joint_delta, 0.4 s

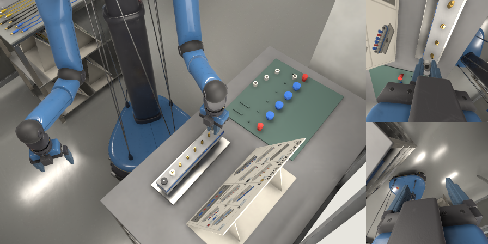R joints 24 9 105 0 -114 -24, 445 -377 144, 0 0 -100, 0 -100 0, 94. L joints -1 8 106 -1 -114 -51, 477 209 150, 1 1 -100, -79 -61 -2, 19. Torso joints 743. Base. Camera 1078 -38 1207, -53 12 -84, 27 96 -4

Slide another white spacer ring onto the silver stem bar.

R501500500501500500500 L390590375506529581497 B500500500
